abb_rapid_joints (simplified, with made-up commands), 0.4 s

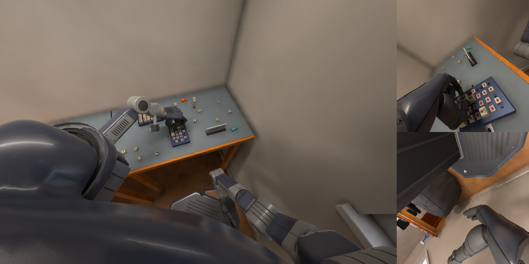R joints -29 20 -37 24 28 -109 8, 108 -149 656, -73 -62 27, -19 -19 -96, 96, tips 15 -12 123, 21 106 124, 4 106 125, -13 107 122, -28 104 102. L joints 89 48 -94 100 73 -61 -43, 431 257 845, 5 -4 -100, -67 74 -7, 5, tips 18 -32 107, 19 -60 108, 6 -44 66, -10 -41 60, -22 -40 54. Torso joints 592. Base. Camera 96 25 1438, 49 18 -86, 34 -94 0
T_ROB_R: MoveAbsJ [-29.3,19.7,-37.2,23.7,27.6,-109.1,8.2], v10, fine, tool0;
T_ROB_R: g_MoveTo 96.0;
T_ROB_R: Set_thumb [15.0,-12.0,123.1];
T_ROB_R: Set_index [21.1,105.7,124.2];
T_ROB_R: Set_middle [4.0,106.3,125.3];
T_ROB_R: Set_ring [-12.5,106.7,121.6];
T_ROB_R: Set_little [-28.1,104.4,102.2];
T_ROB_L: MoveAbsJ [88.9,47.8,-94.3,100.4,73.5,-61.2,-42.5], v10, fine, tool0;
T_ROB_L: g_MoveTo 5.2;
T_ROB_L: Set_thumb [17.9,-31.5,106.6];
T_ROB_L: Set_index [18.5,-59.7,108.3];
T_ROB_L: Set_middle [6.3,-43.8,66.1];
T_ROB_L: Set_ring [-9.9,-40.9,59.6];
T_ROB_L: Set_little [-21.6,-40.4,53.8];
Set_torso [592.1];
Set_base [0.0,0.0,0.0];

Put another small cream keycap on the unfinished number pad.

T_ROB_R: MoveAbsJ [-29.1,19.6,-37.2,24.0,27.5,-109.3,8.2], v10, fine, tool0;
T_ROB_L: MoveAbsJ [91.9,49.0,-96.7,99.8,77.9,-62.7,-49.7], v60, fine, tool0;
T_ROB_L: g_MoveTo 0.0;
T_ROB_L: Set_thumb [17.4,-33.4,104.7];
T_ROB_L: Set_index [19.2,-55.0,106.1];
T_ROB_L: Set_middle [6.3,-43.8,66.0];
T_ROB_L: Set_ring [-10.2,-40.7,60.2];
T_ROB_L: Set_little [-21.0,-39.8,54.3];
Set_base [0.0,-0.2,0.0];
